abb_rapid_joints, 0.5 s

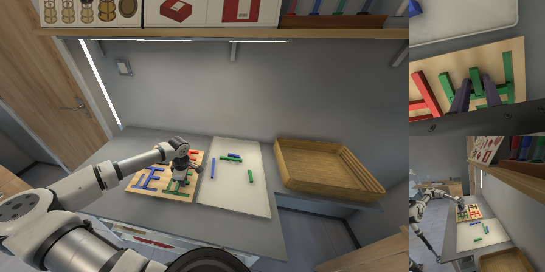R joints -78 96 97 123 89 81 52, 627 121 30, 1 0 -100, -99 11 -1, 24. Torso joints 614. Base. Head 3 38. Camera 256 4 598, 79 4 -62, 5 -100 0
MoveAbsJ [-78.4,96.3,96.8,123.3,88.8,80.7,52.1], vmax, fine, tool0;
g_MoveTo 24.2;
Set_torso [613.9];
Set_base [0.0,0.0,0.0];
Set_head [3.0,38.0];

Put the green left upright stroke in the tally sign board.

MoveAbsJ [-76.0,98.0,93.7,123.6,85.7,82.4,55.1], vmax, fine, tool0;
